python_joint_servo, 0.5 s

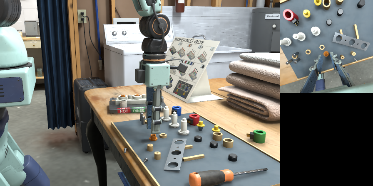R joints 12 37 7 123 -13 21 7, 423 -41 819, 0 0 -100, -2 -100 0, 31. Torso joints 375. Camera 160 -765 1112, 28 93 -25, 96 -29 0
arm.servo_j([0.207, 0.651, 0.121, 2.145, -0.223, 0.362, 0.119])
arm.gripper.move(0.031)
torso.move(0.375)

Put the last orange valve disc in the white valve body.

arm.servo_j([0.191, 0.702, 0.103, 2.137, -0.231, 0.318, 0.128])
